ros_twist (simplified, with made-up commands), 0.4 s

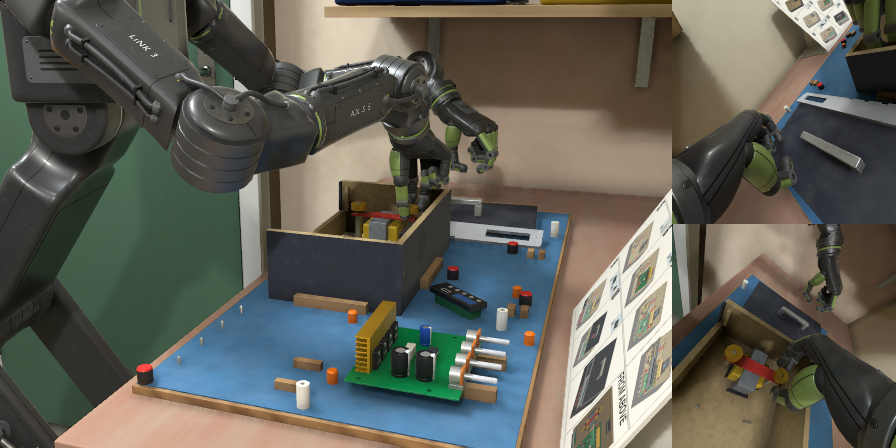R 476 -1 90, 0 0 -100, 32 95 0, 32, tips 15 24 124, 24 70 125, 6 71 125, -9 40 64, -21 39 58. L 582 240 86, 13 -12 -98, -75 63 -17, 11, tips 18 -28 106, 18 -66 108, 6 -43 74, -10 -40 66, -22 -39 60. Base. Camera 501 -1087 390, -12 95 -29, 99 12 -1

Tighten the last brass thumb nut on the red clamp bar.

right_twist: {linear: {x: 0.002, y: 0.000, z: 0.001}, angular: {x: 0.01, y: 0.00, z: 1.78}}
right_gripper: {position: 0.020}
right_thumb: {thumb_x: 0.000, thumb_y: 0.016, thumb_z: 0.000}
right_index: {index_x: 0.000, index_y: -0.017, index_z: 0.000}
right_middle: {middle_x: 0.002, middle_y: -0.016, middle_z: 0.000}
right_ring: {ring_x: 0.000, ring_y: 0.000, ring_z: 0.003}
right_little: {little_x: 0.000, little_y: 0.000, little_z: 0.003}
left_twist: {linear: {x: 0.000, y: 0.000, z: 0.000}, angular: {x: 0.00, y: 0.00, z: 0.00}}
left_gripper: {position: 0.011}
left_thumb: {thumb_x: 0.000, thumb_y: 0.000, thumb_z: 0.000}
left_index: {index_x: 0.000, index_y: 0.000, index_z: 0.000}
left_middle: {middle_x: 0.000, middle_y: 0.000, middle_z: 0.000}
left_ring: {ring_x: 0.000, ring_y: 0.000, ring_z: 0.000}
left_little: {little_x: 0.000, little_y: 0.000, little_z: 0.000}
cmd_vel: {linear: {x: 0.000, y: 0.000}, angular: {z: 0.000}}
